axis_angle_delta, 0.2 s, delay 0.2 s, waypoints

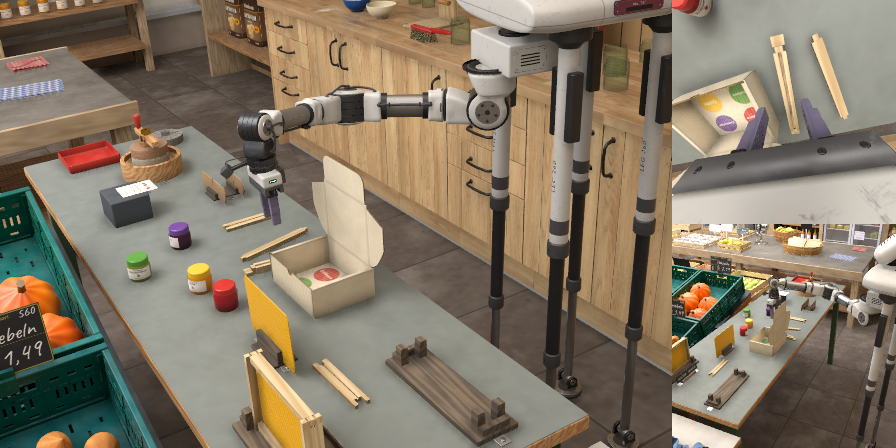R 845 63 138, -5 4 -100, 11 -99 -5, 47. Base. Camera 1209 1810 988, -26 -86 -45, -94 32 -7

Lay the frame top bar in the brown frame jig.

position: -0.3 0.0 -6.5; rotation: -0.34 0.92 -0.18 10.0
